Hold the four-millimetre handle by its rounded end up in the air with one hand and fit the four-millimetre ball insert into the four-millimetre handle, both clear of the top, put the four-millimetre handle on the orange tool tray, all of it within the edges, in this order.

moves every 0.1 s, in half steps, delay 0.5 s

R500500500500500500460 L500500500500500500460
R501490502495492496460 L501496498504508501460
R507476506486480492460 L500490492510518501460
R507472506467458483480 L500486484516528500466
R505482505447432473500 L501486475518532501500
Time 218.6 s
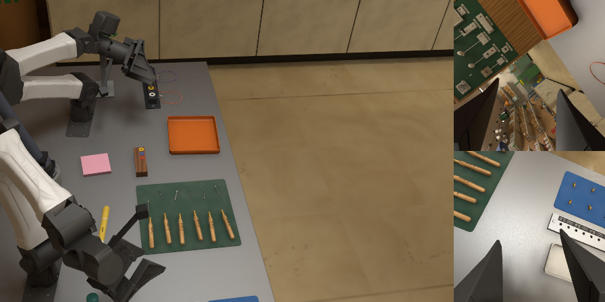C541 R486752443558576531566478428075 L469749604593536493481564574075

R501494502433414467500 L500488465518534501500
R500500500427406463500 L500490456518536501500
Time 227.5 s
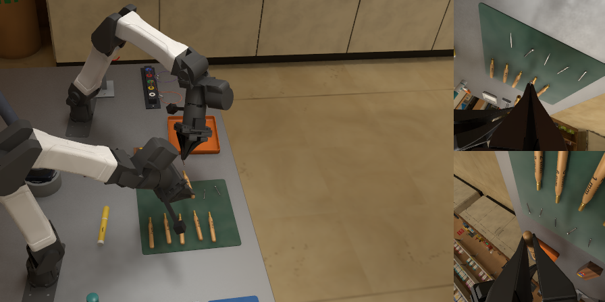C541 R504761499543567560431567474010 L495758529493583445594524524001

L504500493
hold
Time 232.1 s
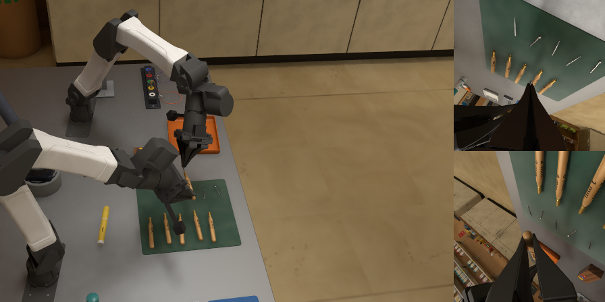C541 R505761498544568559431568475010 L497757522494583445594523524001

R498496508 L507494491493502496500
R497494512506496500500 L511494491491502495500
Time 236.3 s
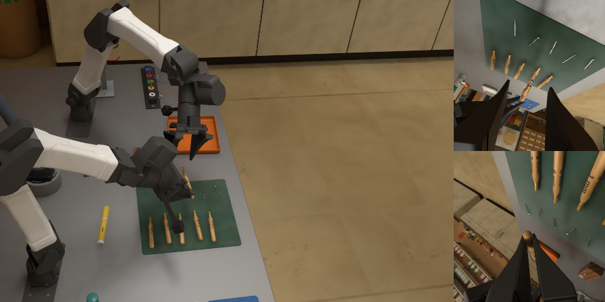C541 R503762503543569559428565477010 L494752530505582442594516530067

R475510626500530529500 L440448602500492492500
R475514618498530531500 L440450595500494492500
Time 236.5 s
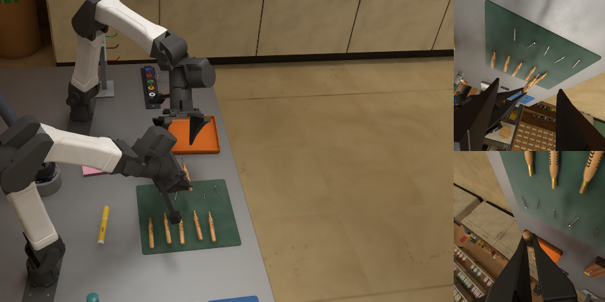C541 R502762512543571557423561481010 L490748539511581442594511534075

R477520610499532533500 L444454590500494494500
R481522597499532533500 L447460579500496494500
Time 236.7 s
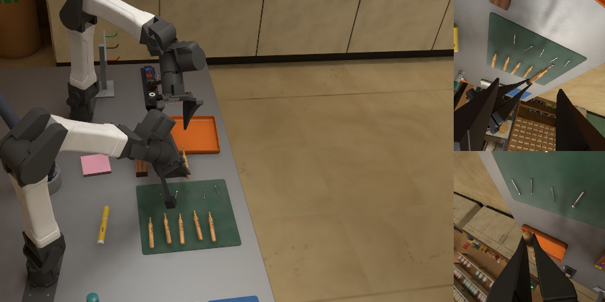C541 R500763523541573554418556487010 L485743548516580443593508536075

R485522585499532533500 L453466570499496496500
R487522569499532533500 L460472555
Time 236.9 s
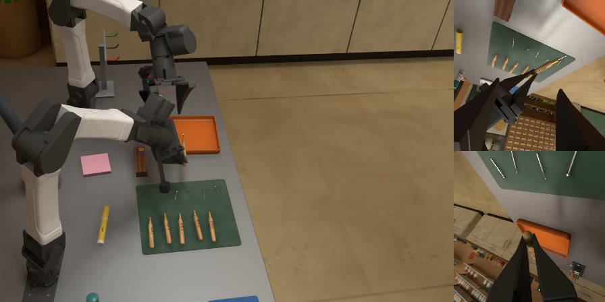C541 R498763535539577551412548496010 L480738558520580443592504539075

R486524556499534533500 L469478545499498498500
R486526542499532533500 L478486525
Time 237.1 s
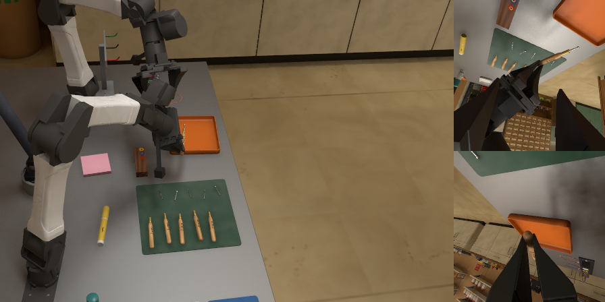C541 R496765546536581547408539504010 L475733566524579444591502541075

R489524530500528529500
R490520520499524525500 L496498501
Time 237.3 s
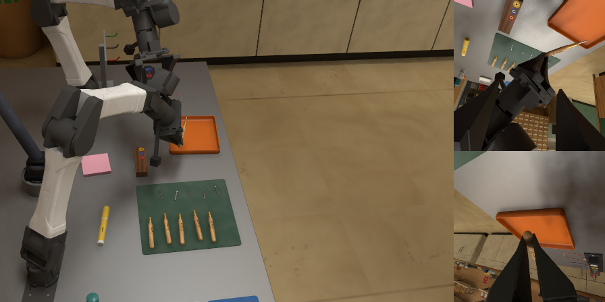C541 R495767556531585543405527516010 L470730575526579445590500543075

R494516513500520521500
R498512506500514515500
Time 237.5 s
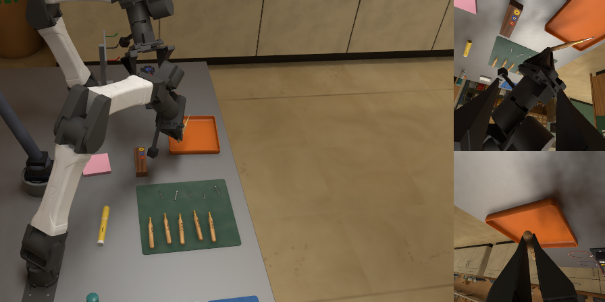C541 R494769561527588539405517527010 L468728579527579445590499544075

R499510502501510511500
hold
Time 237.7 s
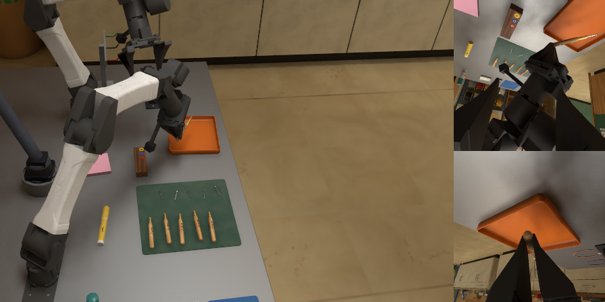C541 R493771563523590538406510533010 L467727579528579445590499544075

hold
hold
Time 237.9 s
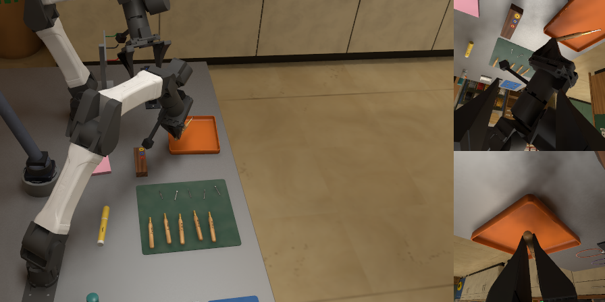C541 R492772564519591536408504539010 L467727579528579445590499544075

R508512515
R518522526
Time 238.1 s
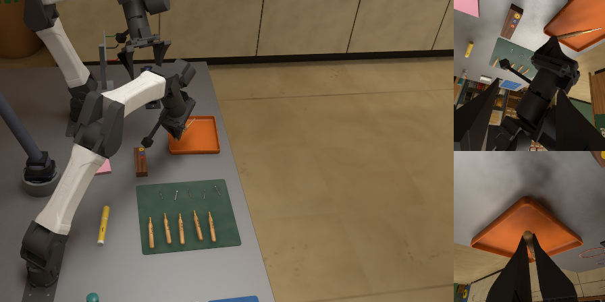C541 R492773565517592536410501543010 L467727579528579445590499544075

R519532530
R515534529
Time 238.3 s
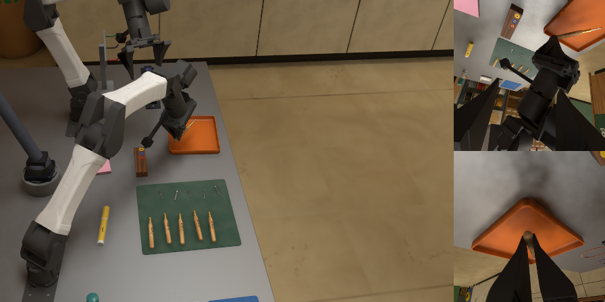C541 R492773565517592536410500543010 L467727579528579445590499544075

R511534520504500501500
R507526512
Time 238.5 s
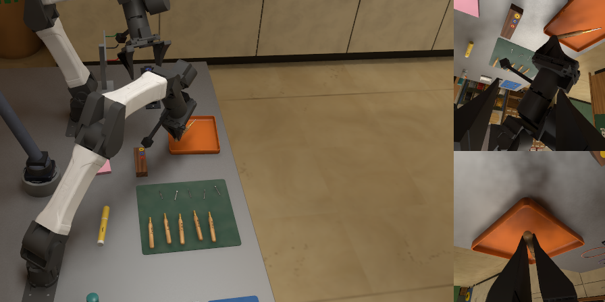C541 R493774566517592535410500543010 L467727579528579445590499544075

R504514507
R504502507
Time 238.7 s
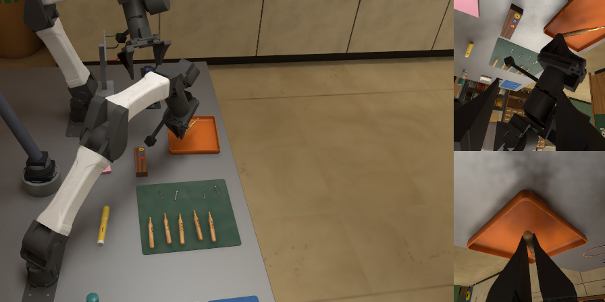C541 R495777569517592535410500543010 L467727579528579445590499544075

hold
hold
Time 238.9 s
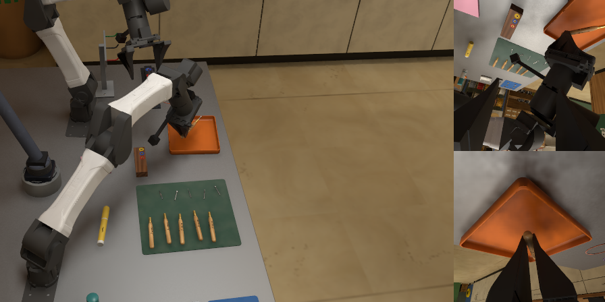C541 R496781570516592535410500543010 L467727579528579445590499544075

R501498504502500501512
R501498504
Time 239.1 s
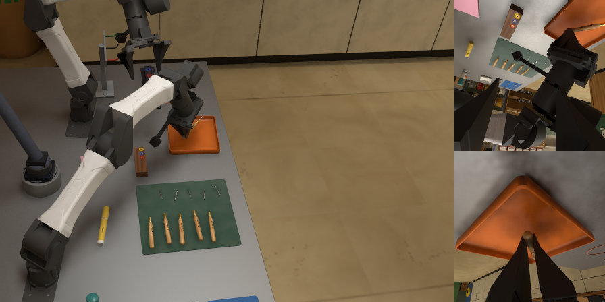C541 R496782569516592535410499543010 L467727579528579445590499544075

hold
hold
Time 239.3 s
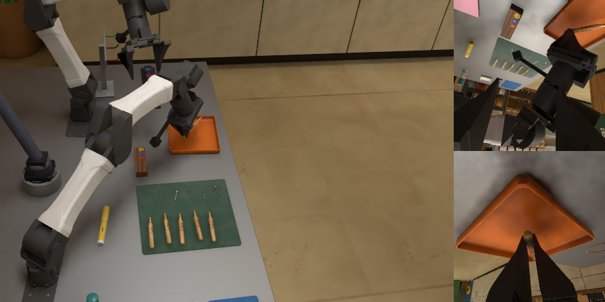C541 R496782570517592536410499543010 L467727579528579445590499544075

R498502499
R493488490502500499500
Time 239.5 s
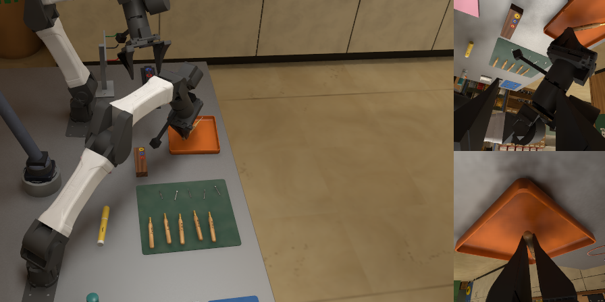C541 R496782570516592535410499543010 L467727579528579445590499544075

R484472477507500498500
R475448458512500495500
